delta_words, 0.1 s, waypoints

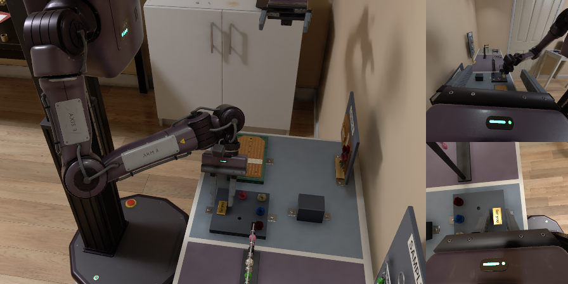R 7 846 716, -9 85 -52, -99 0 16, 34. L 184 569 1103, -24 7 -97, -97 5 25, 110. Camera 893, -1 67 74, 100 2 0

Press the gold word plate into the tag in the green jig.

R right 1 down 16 away 1 ccw 1 L right 0 tipaway 0
